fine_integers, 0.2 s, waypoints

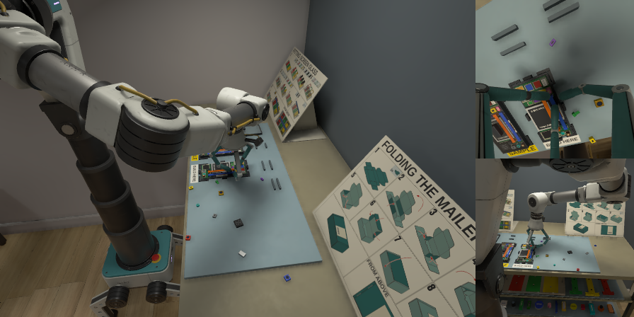R 471 -71 12, -3 8 -100, -78 -62 -3, 19, tips 0 -16 167, 14 8 167, -14 8 167. Base. Camera 432 -774 633, 6 79 -61, 99 -11 -4
47110,-7139,1187,-27730,13427,889,1944,0,-1620,16743,1407,784,16720,-1385,812,16718,0,0,0

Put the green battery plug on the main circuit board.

44787,-7653,1195,-29463,6813,1208,2016,0,-1645,16752,1450,798,16736,-1442,858,16712,-14,19,0
